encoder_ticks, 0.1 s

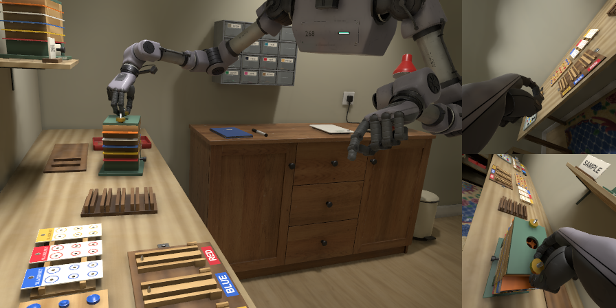R joints 10 53 87 72 -68 -34, 497 -532 189, -1 -1 -100, 87 49 -1, 29, tips 13 24 124, 22 68 125, 5 68 124, -12 41 60, -27 38 54. L joints -15 27 124 2 -48 3, 472 387 220, 43 30 -85, -90 25 -36, 0, tips 32 -78 94, 26 -110 121, 5 -40 64, -11 -38 59, -27 -36 54. Torso joints 613. Base. Camera 1123 659 396, -68 -69 -26, -72 69 5
2165,2652,3040,2867,1278,1662,29,13,24,124,22,68,125,5,68,124,-12,41,60,-27,38,54,1879,2361,3459,2073,1504,2078,0,32,-78,94,26,-110,121,5,-40,64,-11,-38,59,-27,-36,54,613,0,0,2048

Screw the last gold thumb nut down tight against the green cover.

2325,2597,2864,2936,1055,1287,25,15,28,125,22,65,126,5,65,125,-12,40,66,-27,38,60,1879,2361,3459,2073,1504,2078,0,32,-78,94,27,-110,121,5,-40,65,-11,-38,59,-27,-36,54,613,0,0,2048
